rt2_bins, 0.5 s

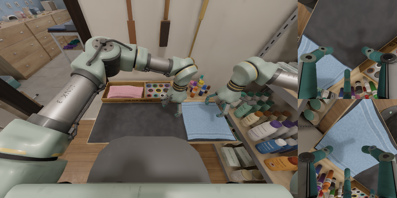R 430 -377 94, 0 0 -100, -31 95 0, 81, tips 0 -49 147, 42 24 146, -42 24 147. L 435 -138 90, 0 0 -100, 30 95 0, 81, tips 0 48 146, 42 -24 146, -42 -24 147. Base. Head 0 49. Camera 104 -3 540, 66 0 -75, 0 -100 0

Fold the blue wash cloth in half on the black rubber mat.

0 120 91 117 130 128 97 107 128 127 128 129 128 128 127 129 128 118 104 119 129 129 159 106 128 129 128 129 128 128 128 128 128 128 128 128 128 128
